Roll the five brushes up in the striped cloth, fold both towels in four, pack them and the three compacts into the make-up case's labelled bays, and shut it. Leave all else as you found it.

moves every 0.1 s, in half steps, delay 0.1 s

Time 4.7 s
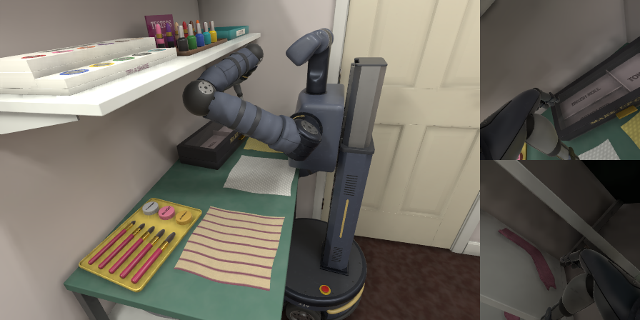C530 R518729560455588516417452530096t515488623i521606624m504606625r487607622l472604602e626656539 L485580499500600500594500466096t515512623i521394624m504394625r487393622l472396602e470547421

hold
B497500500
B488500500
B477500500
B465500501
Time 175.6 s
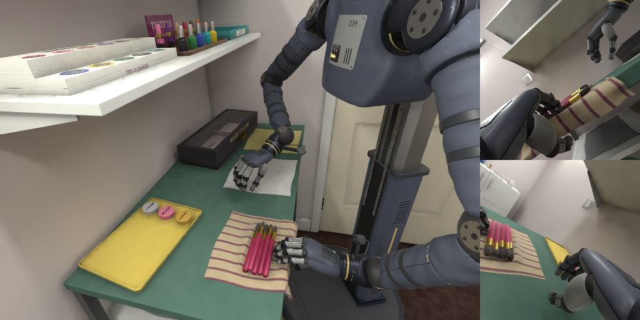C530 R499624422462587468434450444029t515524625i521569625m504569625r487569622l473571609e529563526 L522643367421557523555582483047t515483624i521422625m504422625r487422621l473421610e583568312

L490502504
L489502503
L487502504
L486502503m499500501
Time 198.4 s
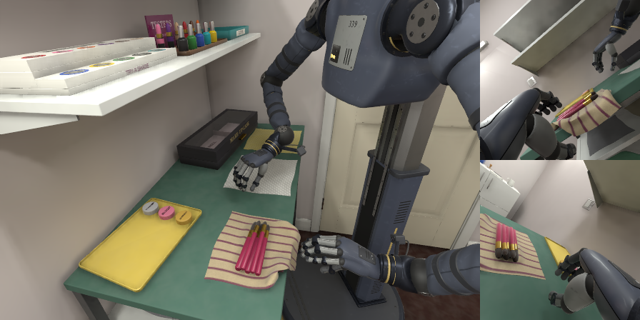C530 R499624422462587468434450444029t515524625i521569625m504569625r487569622l473571609e529564527 L539630357427563526559578479071t515496624i521410625m504410625r487410622l474412609e592550297

L484454485494500483500
L482456485496500484500
L479460487496502487500
L477466489496502490500
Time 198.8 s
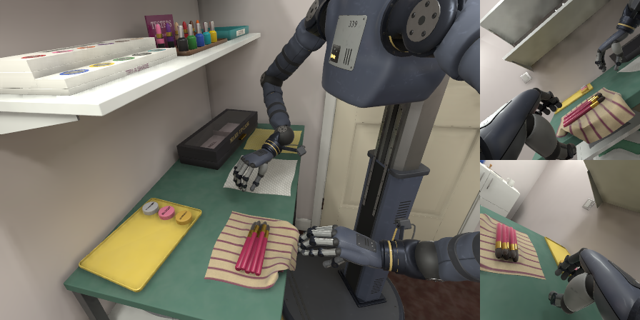C530 R499624422462587468434450444029t515524625i521569625m504569625r487569622l473571609e529564527 L536622354434572523567570476071t515496624i521410625m504410625r487410622l473411609e593540292

L480474492497500492500
L486482494
L494490497500500497500
hold
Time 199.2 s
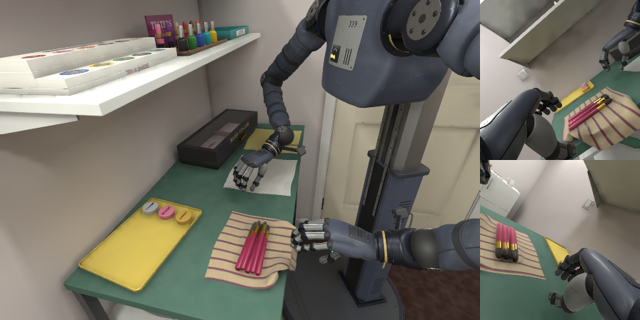C530 R499624422462587468434450444029t515524625i521569625m504569625r487569622l473571609e529564527 L533617352439576522571565474071t515496624i521410625m504410625r487410622l473411609e593532289

L500500500
hold
hold
B499500495
L500500500 B498500485
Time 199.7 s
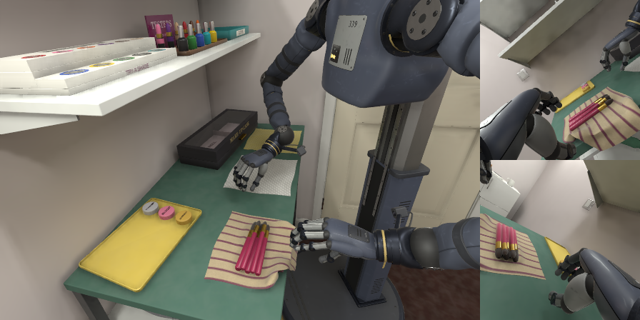C530 R499624422462587468434450444029t515524625i521569625m504569625r487569622l473571609e530564527 L532616352439576522572564474071t515496624i521410625m504410625r487410622l473411609e592532289

B497500473
L499500501 B496500462
R500500503 B494500452
B493500443
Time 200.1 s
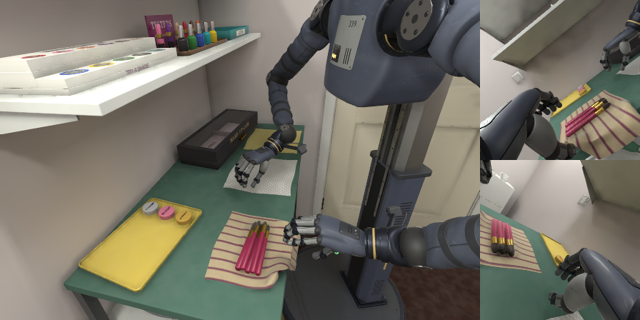C530 R500624429460587470430450449029t515524625i521569625m504569625r487569622l473571609e538564531 L529616356441576526570565469071t515496624i521410625m504410625r487410622l473411609e584532290

B492500436
R501498501 B491501430
B491501425
R501500501 L500498503 B491501421
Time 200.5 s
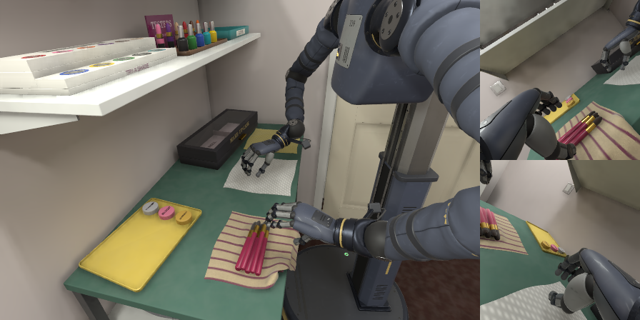C530 R507624449455587480421450465029t515524625i521569625m504569625r487569622l473571609e569563541 L519616372448576538562565455071t515496624i521410625m504410625r487410622l473411609e556532296

B490501420
B490501419
L501500499 B490501421
B490501424
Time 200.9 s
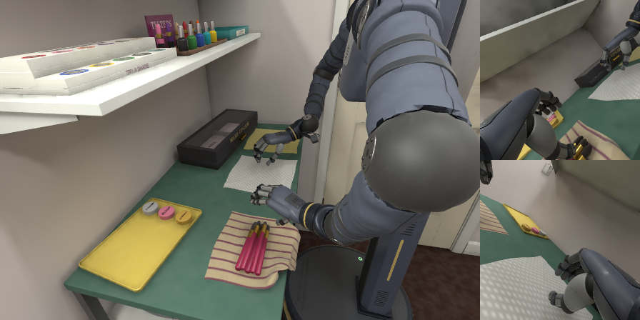C530 R519624469451587491415450485029t515524625i521569625m504569625r487569622l473571609e601563544 L512616391459576549549564442071t515496624i521410625m504410625r487410622l473411609e530532308

B491501428
B492501434
B493501442
B494500450
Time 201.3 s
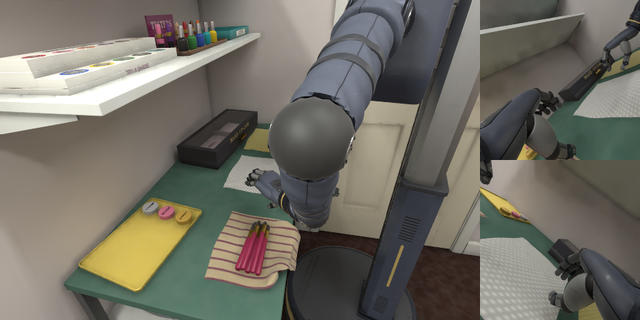C530 R532624482450587500413450501029t515524625i521569625m504569625r487569622l473571609e623563541 L511616407468576556538565433071t515496624i521410625m504410625r487410622l473411609e515532320

B495500459
R499500499 B496500469
L500500497 B498500480
B499500491
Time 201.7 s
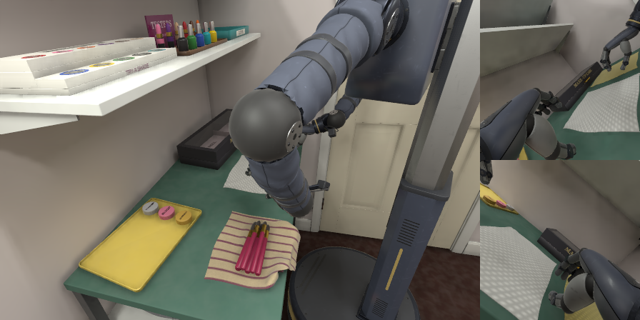C530 R541624489450587506414450512029t515524625i521569625m504569625r487569622l473571609e639563536 L511616417476576560529564429071t515496624i521410625m504410625r487410622l473411609e505532330

B492500498
R499500499 B478500501
B462500501
B452500501
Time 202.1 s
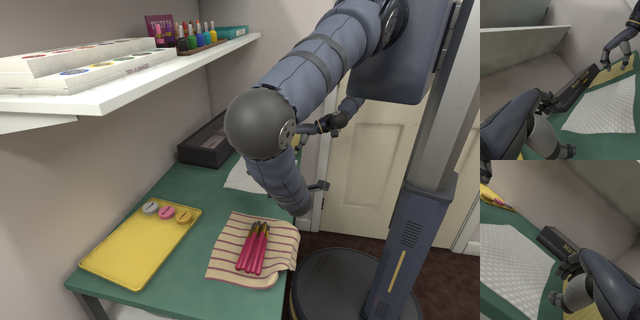C530 R544624488451587507414451514029t515524625i521569625m504569625r487569622l473571609e644563533 L513617417477577560528564428071t515496624i521410625m504410625r487410622l473411609e507532329

B448500500
B453500500
B464500500
B480500500
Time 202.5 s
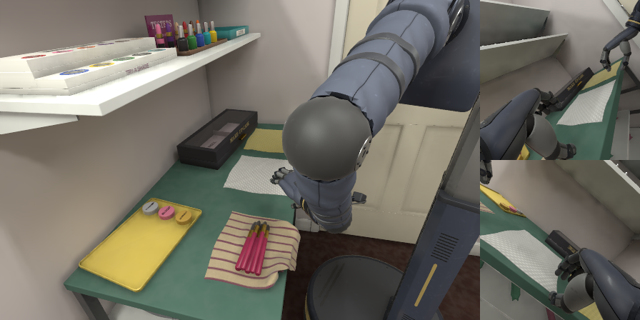C530 R564623472450586508415450513029t515524625i521569625m504569625r487569622l473571609e663564518 L532616401477576560527565429071t515496624i521410625m504410625r487410622l473411609e525532314

B493500504
B499500513
R497502503500500500500 B498500526
R500498497 B496500540
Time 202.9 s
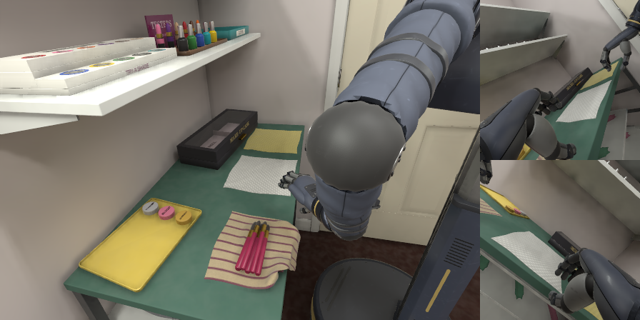C530 R564624470450587507414450512029t515524625i521569625m504569625r487569622l473571609e662564517 L534616398476576560529564429071t515496624i521410625m504410625r487410622l473411609e528532311

L504498493 B494500552
R501498496 B492500561
B491500568
B491499574
